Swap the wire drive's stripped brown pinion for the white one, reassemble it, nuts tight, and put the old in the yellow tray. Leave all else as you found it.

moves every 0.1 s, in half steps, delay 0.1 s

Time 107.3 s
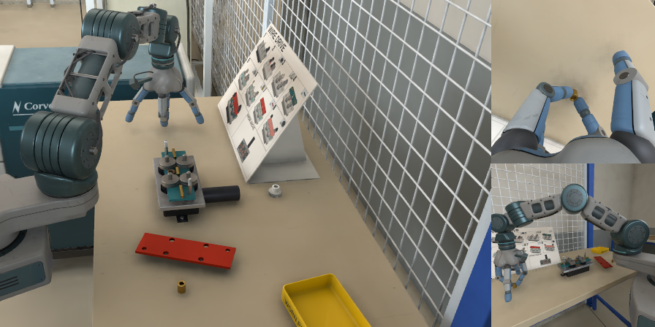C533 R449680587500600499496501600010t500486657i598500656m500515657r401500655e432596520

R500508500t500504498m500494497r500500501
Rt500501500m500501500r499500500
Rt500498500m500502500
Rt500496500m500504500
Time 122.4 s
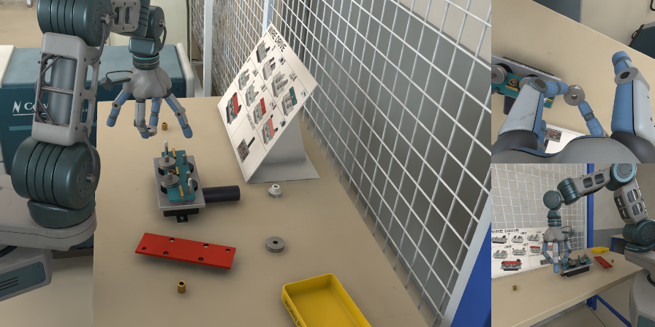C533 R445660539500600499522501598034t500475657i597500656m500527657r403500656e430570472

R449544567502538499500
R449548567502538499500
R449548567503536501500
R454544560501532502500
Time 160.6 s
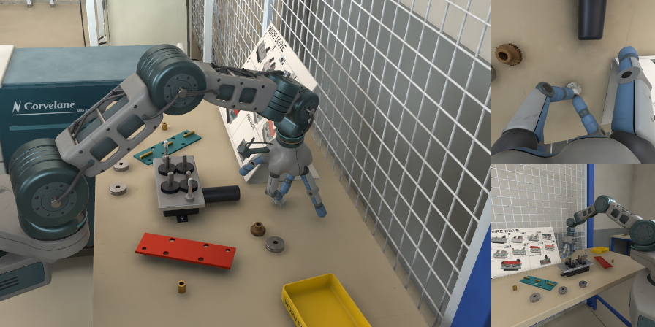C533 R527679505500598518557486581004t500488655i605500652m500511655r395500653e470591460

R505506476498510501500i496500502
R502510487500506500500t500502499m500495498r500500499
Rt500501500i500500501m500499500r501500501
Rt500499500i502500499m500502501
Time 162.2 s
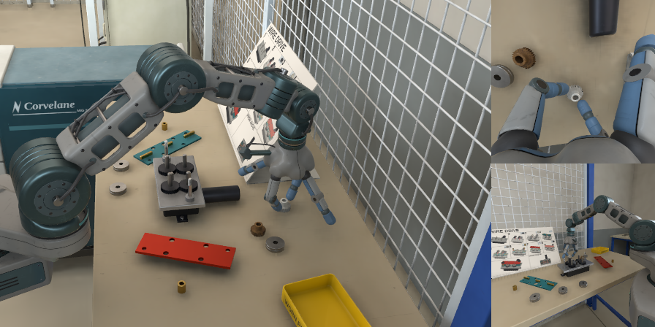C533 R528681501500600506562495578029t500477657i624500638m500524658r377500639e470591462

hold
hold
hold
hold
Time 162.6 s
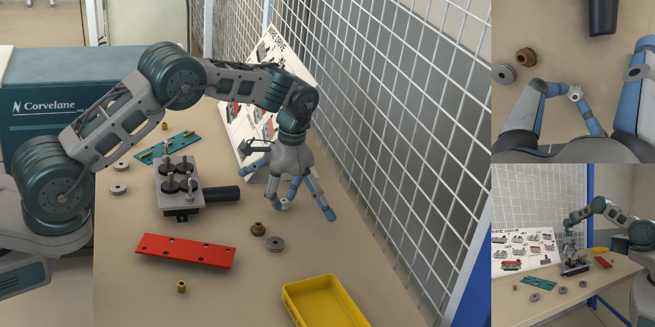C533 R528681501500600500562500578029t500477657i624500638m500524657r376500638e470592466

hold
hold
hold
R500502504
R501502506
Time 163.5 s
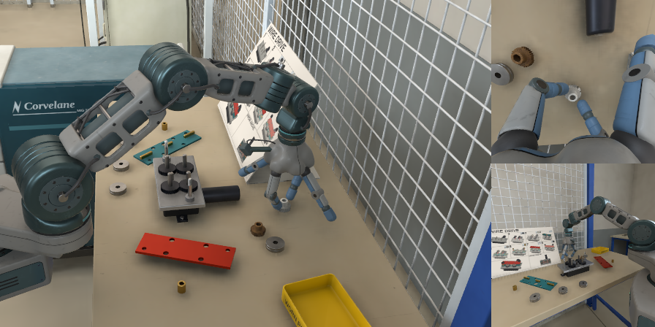C533 R529682502500600500562500578029t500477657i624500638m500524657r376500638e470593467

hold
Rt500504500m500495500
hold
Rt500504500m500495500
Rt500504500m500495500
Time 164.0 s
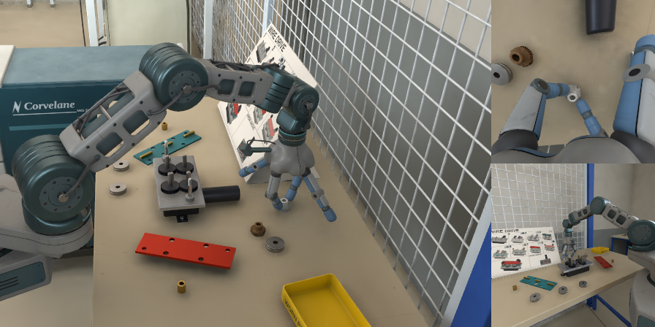C533 R529682503500600500562500578023t500479657i624500638m500521658r376500638e470593467

Rt500504500m500495500
Rt500504500m500495500
Rt500505500m500495500
Rt500502499m500496498
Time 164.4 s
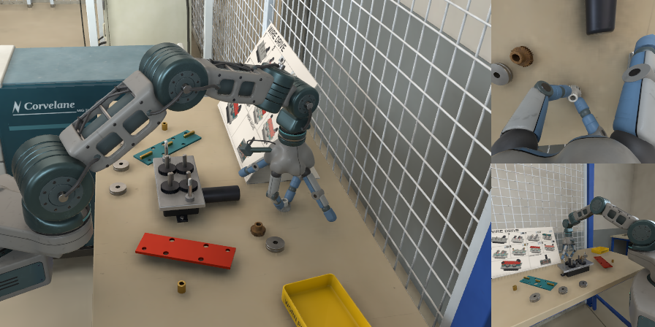C533 R529682503500600500562500578014t500483658i624500638m500516658r376500638e470593467

Rt500505497i497500502m500491495r503500502
Rt500507495i493500506m500487492r507500506
R500494500m500488493
R500484500t500508497i493500505m500488494r507500505
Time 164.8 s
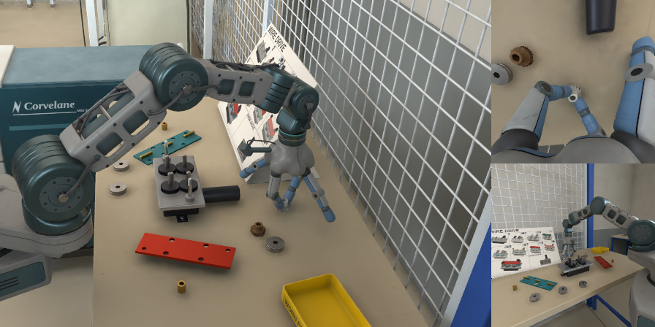C533 R529682503500600500562500578012t500484657i620500642m500515657r380500642e470593467

R497474499t500508497i493500505r507500505
R493468500498502501500i493500505r507500505
R480468502498510501500i493500505r507500505
R461474505500518500500i493500505r507500505
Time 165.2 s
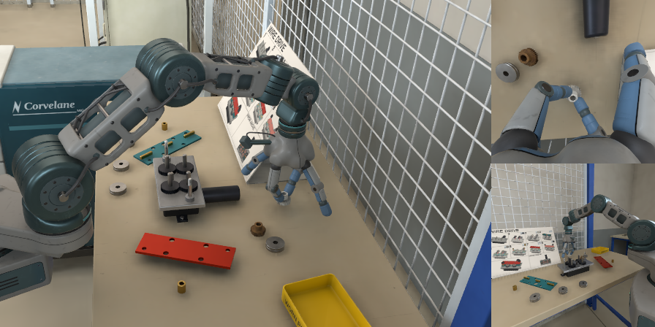C533 R528676502500600500564500577012t500484657i612500648m500515657r388500648e469591466

R440474505500526500500i493500504r507500504
R429470505500532500500i493500504r507500504
R422470507500534500500i493500504r507500504
R420470506501536502500i493500503r507500503e449462477
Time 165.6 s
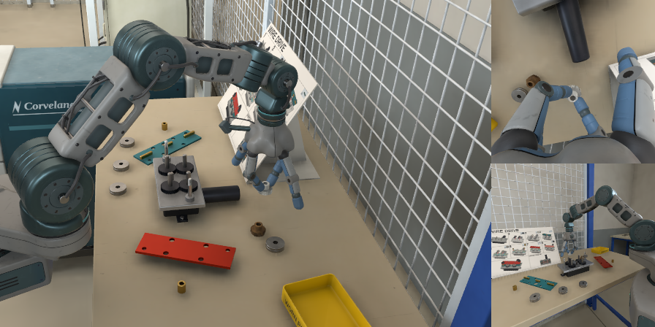C533 R515670504501600500578499563012t500485657i604500653m500515657r396500653e461583464

R418468507499536503500e449468477
R420468506499536503500
R419470509499536503500
R421470508501536502500
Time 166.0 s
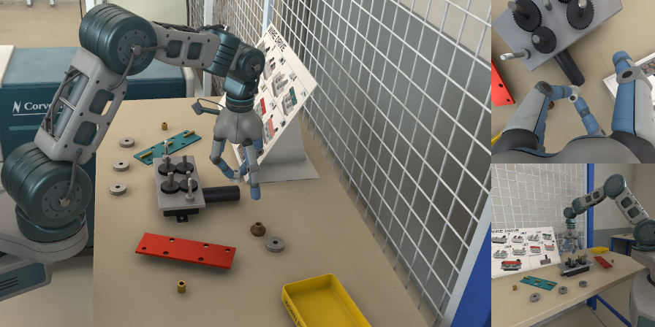C533 R498664505501600500592500540012t500485657i598500655m500515657r402500655e450575459

R420470506500536500500
R420468506498536501500
R419474509499536503500
R421486508499536503500
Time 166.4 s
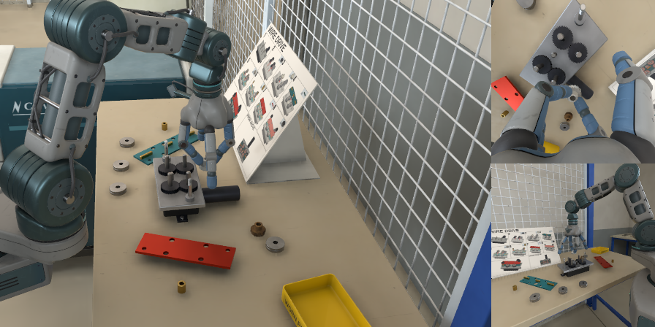C533 R481658506501600500599499514012t500485657i598500655m500515657r402500655e439568454

R427504506501532502500
R436522506501528502500
R452530505501522502500
R470526504498514501500
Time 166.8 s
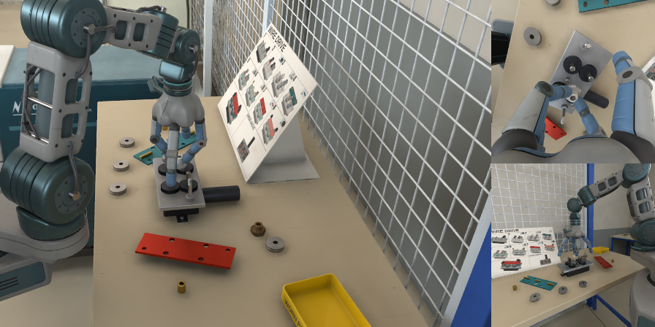C533 R466660507500600500600500492012t500485657i598500655m500515657r402500655e432566451

R485516502
R493506500501502502500
hold
hold
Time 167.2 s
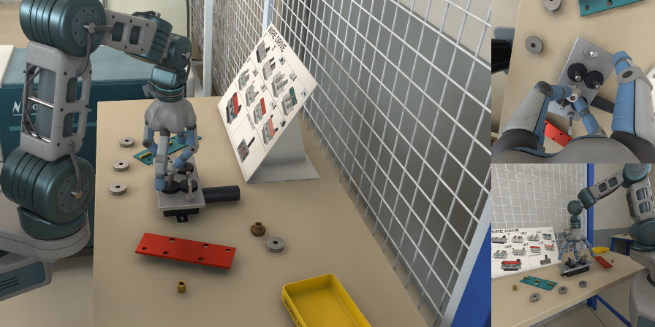C533 R463663508500600500599500487012t500485657i598500655m500515657r402500655e431565452

hold
hold
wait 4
R500506500
R499512503
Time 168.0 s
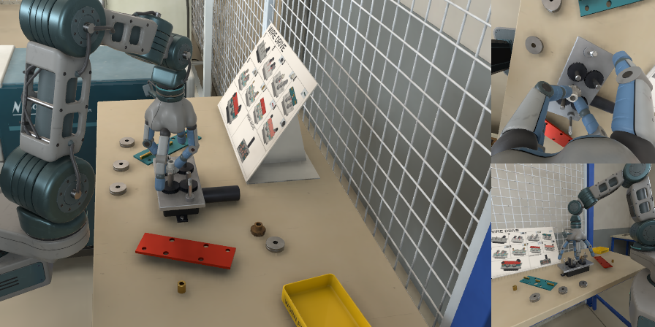C533 R463663508500600500599500487012t500485657i598500655m500515657r402500655e431565451

R499512503
R498510501
R499508498
R500508500
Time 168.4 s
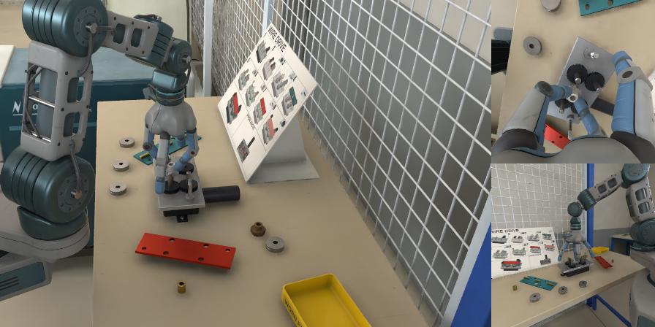C533 R463665508500600500599500487012t500485657i598500655m500515657r402500655e432566453

R500506500
hold
hold
hold
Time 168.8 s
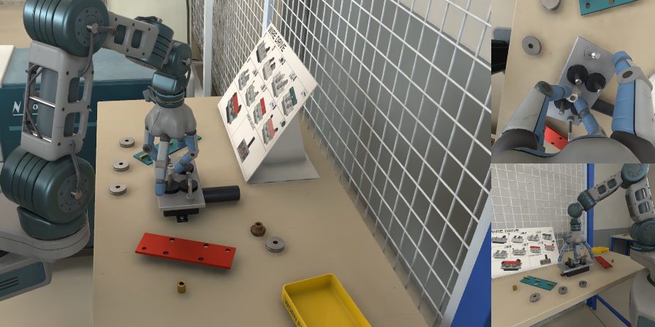C533 R463666508500600500599500487012t500485657i598500655m500515657r402500655e432566453

R500506500
R500512500
R500514500
R500512500
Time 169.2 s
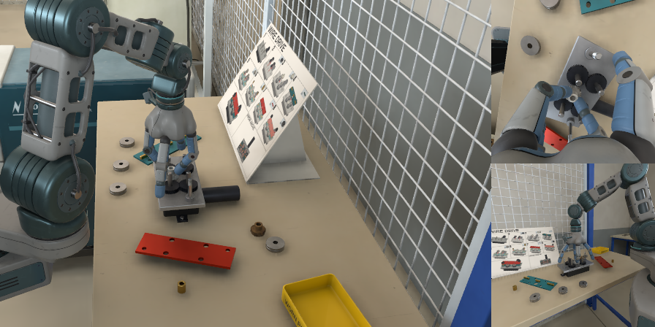C533 R463668508500600500599500487012t500485657i598500655m500515657r402500655e432566454

R500508500
R500506500
hold
hold
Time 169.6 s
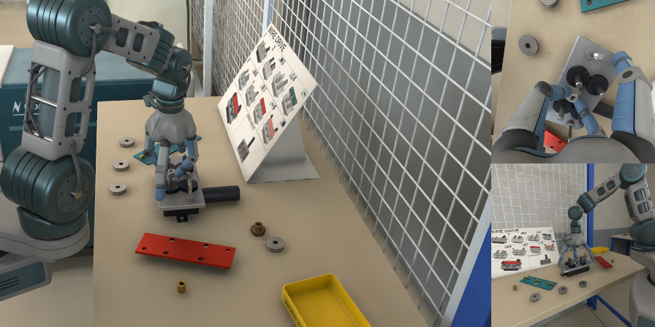C533 R463669508500600500599500487012t500485657i598500655m500515657r402500655e433566454

hold
Rt500504498m500494497
Rt500499500m500499500
Rt500498500m500502500
Rt500496500m500504500
Rt500494500i508500496m500507500r492500496
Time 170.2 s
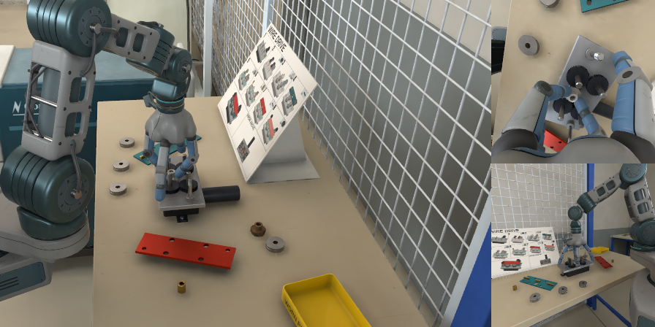C533 R463669508500600500599500487015t500483657i598500655m500516658r402500655e433566454

Ri517500491m500506500r483500491
Ri516500491r484500491
Ri514500490r486500490
R500494500t500497500i511500491m500503500r489500491
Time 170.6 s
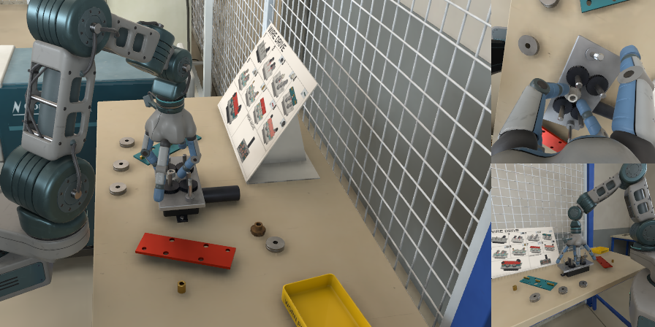C533 R463669508500600500599500487027t500477657i611500649m500523658r389500649e433566454

R500480500i509500492r491500492
R499464503t500498500i506500495r494500495
R500450507500496500500
R496450521500488500500r498500499
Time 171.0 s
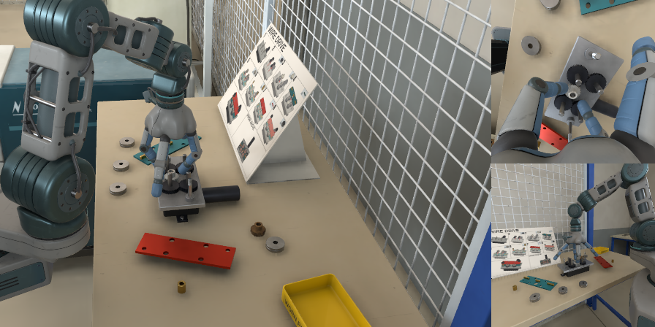C533 R463665508500600500599500487032t500475657i622500640m500525658r378500640e432566453

R493462544500478500500i501500499
R490474562497468499500
R489482572497464499500
R488488574500462500500
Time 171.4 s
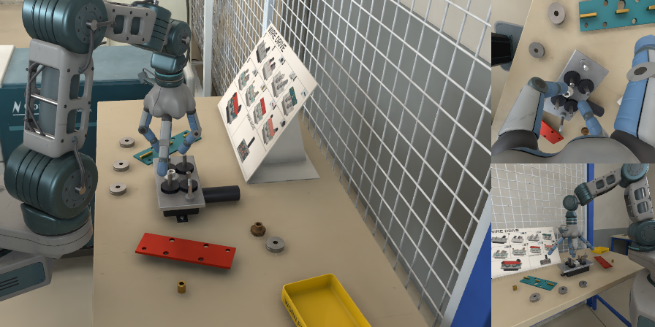C533 R462657514500600501600500498032t500475657i623500638m500526658r376500638e431566456

R490494573500462500500
R488506574500462500500
R488520574500462500500
R487530573502460499500e509528562
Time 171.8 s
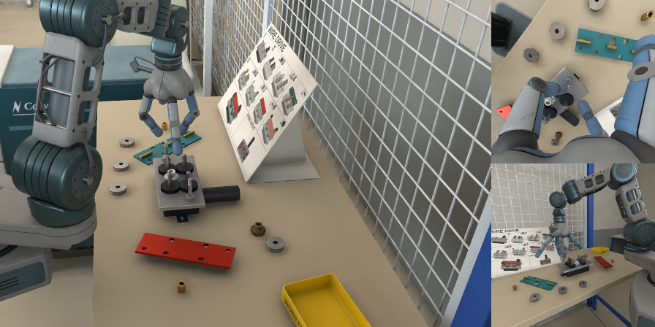C533 R459655532500600499596501529032t500475657i624500638m500526658r376500638e433568469

R487536573502462499500
R487542573502462499500
R488552574502462499500
R491558571502464499500
